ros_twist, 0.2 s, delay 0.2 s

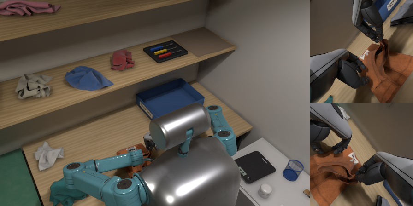R 411 -84 102, 0 0 -100, 96 29 0, 0, tips 15 42 124, 22 52 126, 4 41 122. L 388 35 82, 7 -2 -100, -97 25 -7, 25, tips 14 -27 124, 22 -67 126, 4 -66 125. Base. Camera -441 483 1311, 63 -43 -65, -54 -84 4

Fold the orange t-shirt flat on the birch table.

right_twist: {linear: {x: 0.000, y: 0.000, z: 0.000}, angular: {x: 0.00, y: 0.00, z: 0.00}}
right_gripper: {position: 0.000}
right_thumb: {thumb_x: 0.000, thumb_y: 0.000, thumb_z: 0.000}
right_index: {index_x: 0.000, index_y: 0.000, index_z: 0.000}
right_middle: {middle_x: 0.000, middle_y: 0.000, middle_z: 0.000}
left_twist: {linear: {x: -0.043, y: 0.000, z: -0.077}, angular: {x: -0.04, y: -0.15, z: 0.19}}
left_gripper: {position: 0.024}
left_thumb: {thumb_x: -0.001, thumb_y: -0.006, thumb_z: 0.000}
left_index: {index_x: 0.000, index_y: 0.000, index_z: 0.000}
left_middle: {middle_x: 0.000, middle_y: 0.000, middle_z: 0.000}
cmd_vel: {linear: {x: 0.000, y: 0.000}, angular: {z: 0.00}}
